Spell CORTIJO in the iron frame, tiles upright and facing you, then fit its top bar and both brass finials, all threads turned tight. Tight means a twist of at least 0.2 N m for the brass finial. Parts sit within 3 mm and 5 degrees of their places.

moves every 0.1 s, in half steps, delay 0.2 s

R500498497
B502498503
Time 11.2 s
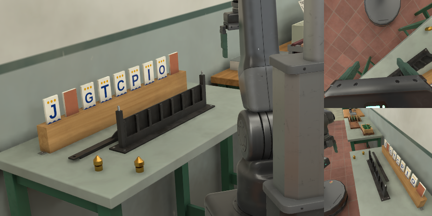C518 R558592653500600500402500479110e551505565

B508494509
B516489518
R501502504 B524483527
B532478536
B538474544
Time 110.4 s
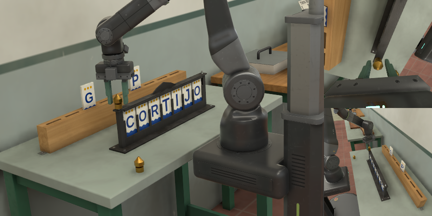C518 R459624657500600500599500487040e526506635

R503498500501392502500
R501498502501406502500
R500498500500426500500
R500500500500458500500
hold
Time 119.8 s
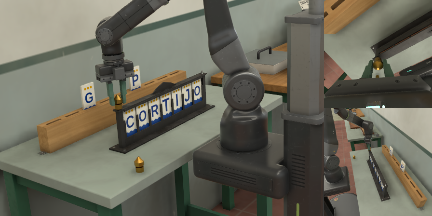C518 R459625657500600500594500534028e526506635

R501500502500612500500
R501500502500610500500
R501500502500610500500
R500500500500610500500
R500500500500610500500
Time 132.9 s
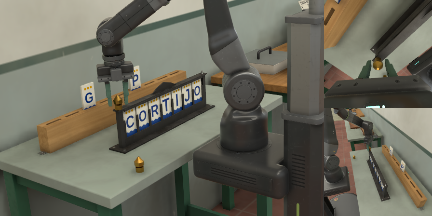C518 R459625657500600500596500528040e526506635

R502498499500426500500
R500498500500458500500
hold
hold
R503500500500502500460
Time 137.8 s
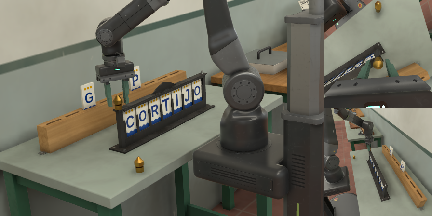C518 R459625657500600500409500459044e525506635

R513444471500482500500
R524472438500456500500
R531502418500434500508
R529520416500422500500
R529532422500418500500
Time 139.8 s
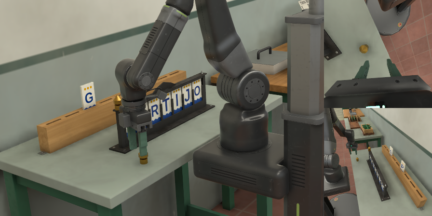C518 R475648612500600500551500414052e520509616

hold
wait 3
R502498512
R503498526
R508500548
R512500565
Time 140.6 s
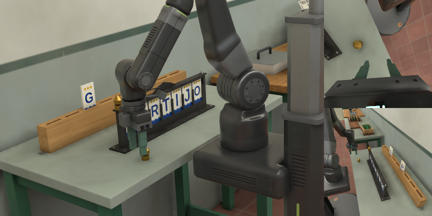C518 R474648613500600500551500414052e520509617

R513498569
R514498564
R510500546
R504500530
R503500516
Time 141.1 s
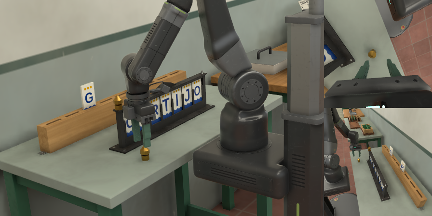C518 R477648628500600500551500414052e521508624

R502498509
hold
R501500502
hold
hold
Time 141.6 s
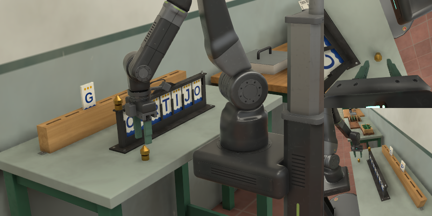C518 R478648633500600500551500414052e521507626

R503510500
R503522500
R501538502
R501546502
R501540502
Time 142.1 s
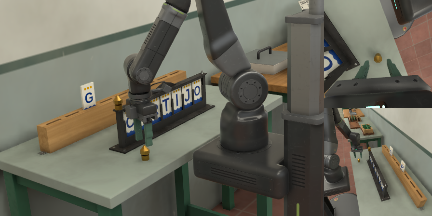C518 R478650633500600500551500414052e518508625

R501526502
R501514502
R501506502
hold
hold
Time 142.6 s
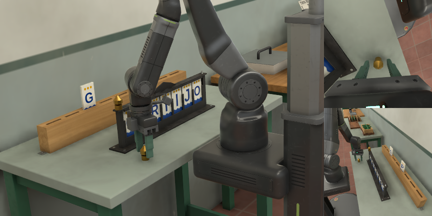C518 R478659633500600500551500414052e507513623

R502500499500500500460
R502500499500500500460
R501500502500500500460
hold
R501500502500500500468
hold
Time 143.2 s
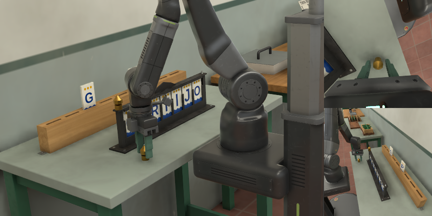C518 R478659633500600500551500414032e507513623

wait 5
R500486500
R504470505
R515454524500498500500
R525444549500494500500
R533442571500488500500
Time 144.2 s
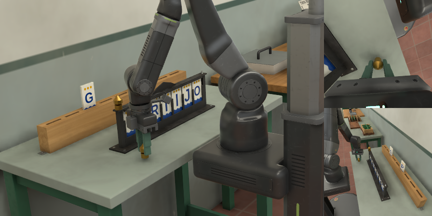C518 R478657633500600500551500414028e510512624

R542446585500484500500
R544450591500476500500
R544452594503470500500
R544454594503470500500
R545456595502468499500
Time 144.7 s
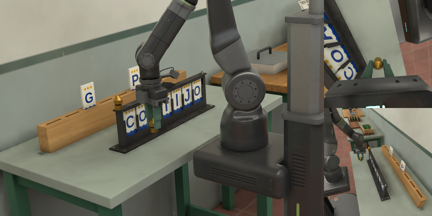C518 R487642652500600499561499421028e531504634

R545456595502468499500
R545458595502468499500
R545460598502468499500
R545460598502468499500
R545462598502468499500
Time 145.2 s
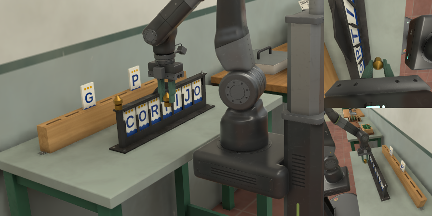C518 R499630677499600499582500442028e545502637

R546464597502468499500
R545466598502468499500
R546466600502468499500
R546468600502466499500
R546472600502468499500
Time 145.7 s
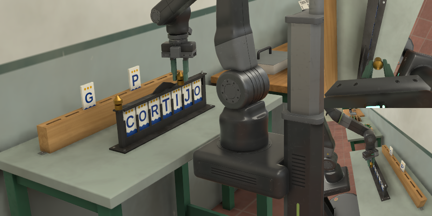C518 R511620703500600499595500468028e546503642

R545476598502470499500
R544480594502474499500
R538488583503480500500
R533494571501488502500
R528500560500492500500
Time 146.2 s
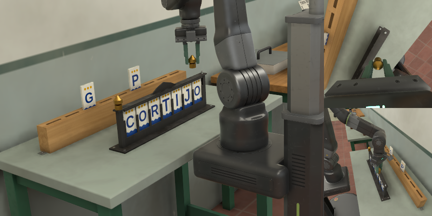C518 R523613729500600500600500496028e543505654

R524506551
R518514537
R513520525
R507524515
R502524506
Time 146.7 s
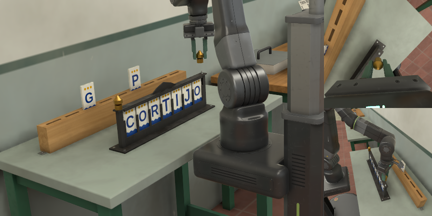C518 R531615745500600499600500503028e542508667

R502520499
R500514497
R500508497
R500504497
R500502497
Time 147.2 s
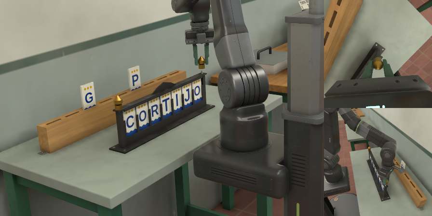C518 R532621747500600500600500503028e541510671

hold
hold
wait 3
R498496494
R499496493
hold
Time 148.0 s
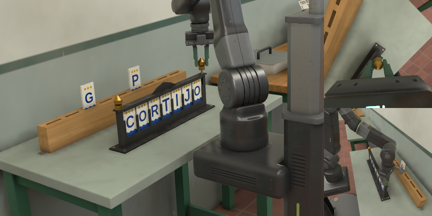C518 R532622747500600500600500503028e541510672

hold
hold
R500500497
R500502497
R500506497
R500508497
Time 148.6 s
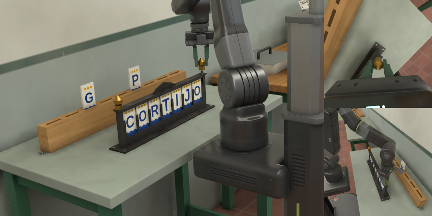C518 R532622747500600500600500503028e541510671

R500508497
R500508497
R500504497
hold
hold
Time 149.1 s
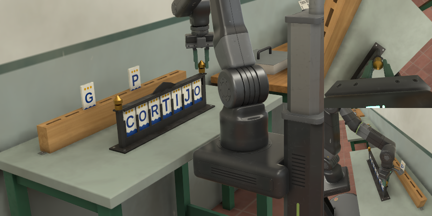C518 R532624747500600500600500503028e540510673

R499500496500522500500
R499500496500548500500
R499500496500576500500
R499500496500598500500
R499500496500608500500
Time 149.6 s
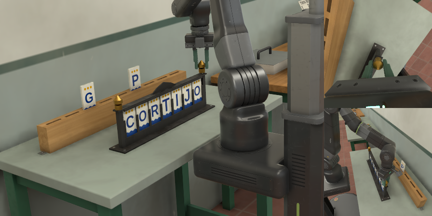C518 R532624747500600500598500479028e540510673

R499500496500612500500
R499500496500612500500
R499500496500610500500
R499500496500610500500
R499500496500610500500
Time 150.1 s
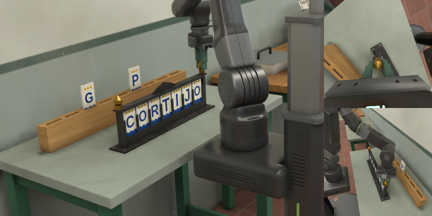C518 R532624747500600500534500406028e540510673

R497500497500610500500
R499500498500612500500
R499500498500612500500
R499500498500610500500
R499500498500608500500
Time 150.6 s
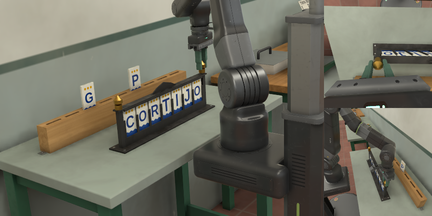C518 R532624747500600500437500422028e540510673

R499500498500610500500
R500500497500610500500
R500500497500610500500
R500500497500610500500
R500500497500610500500
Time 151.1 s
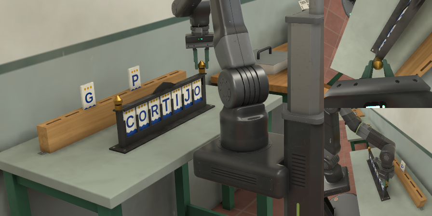C518 R532624747500600500401500513028e540510673

R500500497500610500500
R500500497500610500500
R500500497500610500500
R500500497500608500500
R500500497500608500500
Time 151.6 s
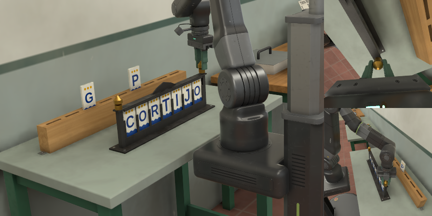C518 R532624747500600500461500592028e540510673

R500500497500610500500
R502500496500610500500
R502500496500606500500
R502500496500588500500
R502500496500564500500
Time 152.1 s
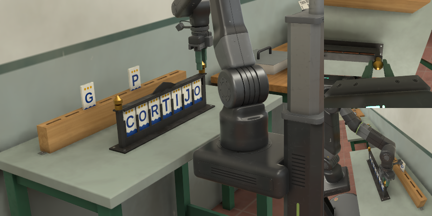C518 R532624747500600500557500582028e540510673

R500500497500534500500
hold
hold
R502502496500500500512
hold
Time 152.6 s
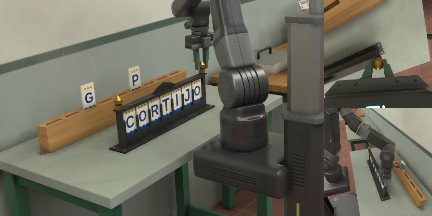C518 R532624747500600500585500553028e540511673

hold
R500500497
R499498498500494500500
R499498498500470500500
R500498497500442500500
R500498497501416502500
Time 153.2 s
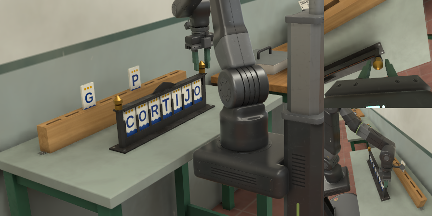C518 R532625747500600500584500555040e540511673

R499498498501400502500
R500498500500392500500
R502498499500388500500
R500498497500388500500
R500498497500390500500
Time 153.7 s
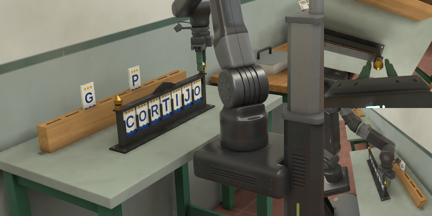C518 R532625747500600500521500598040e540511673

R499500498500390500500
R500500497500390500500
R500498497500390500500
R500498497500388500500
R499498498500388500500
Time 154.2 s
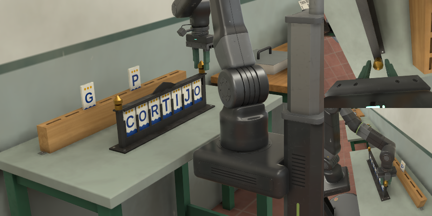C518 R532625747500600500426500568040e540511673

R499498498500390500500
R500498497500390500500
R500500497500390500500
R502500499500390500500
R500498497500388500500
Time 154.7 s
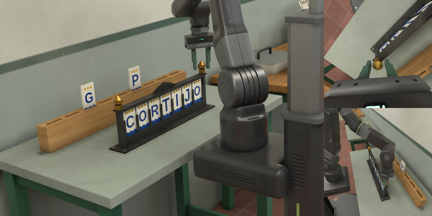C518 R531625747500600500404500471040e540511673

R500498497501388502500
R499498498501390502500
R500498500500390500500
R500498497500388500500
R500500497500388500500
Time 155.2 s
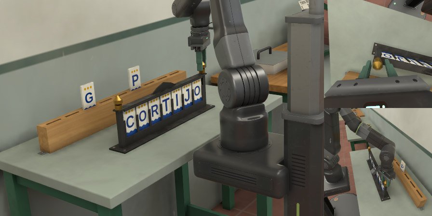C518 R532625747499600500476500403040e540510673

R500498497502390499500
R499498498502390499500
R500498497500392500500
R502500499500406500500
R502500499500428500500
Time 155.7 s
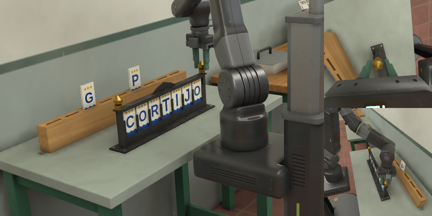C518 R531624747500600500572500430040e540510673

R500498497500458500500
hold
hold
R499500498501502502460
hold
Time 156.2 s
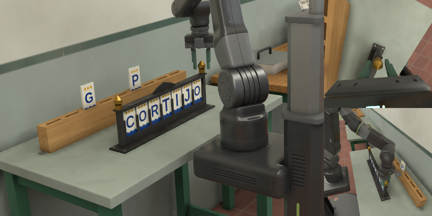C518 R532624747500600500598500479040e540511673

R500498497500500500500
hold
hold
hold
R500498497500504500500
